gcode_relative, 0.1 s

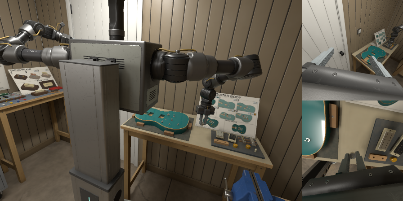R 460 -396 973, 0 -1 -100, 40 -92 1, 19. L 346 530 1435, 75 -59 -29, -66 -71 -25, 110. Base. Camera -499 -392 1422, 88 35 -33, 39 -92 6

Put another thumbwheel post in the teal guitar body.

T1 G91 G1 X5.3 Y25.2 Z0.3 A0.0 B0.2 C8.1 S8.9
